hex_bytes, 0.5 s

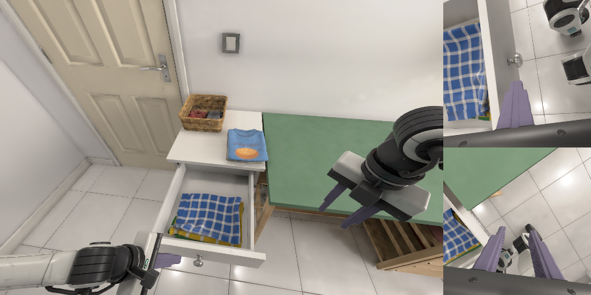R 281 401 166, 0 100 0, 65 0 -76, 43. L -142 601 109, 36 91 20, -13 26 -96, 0. Base. Head 0 45. Camera 1341, 0 71 71, 100 0 0

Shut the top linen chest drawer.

83986E7E88037F2795A417DB82A871828820812FFF800800800800800
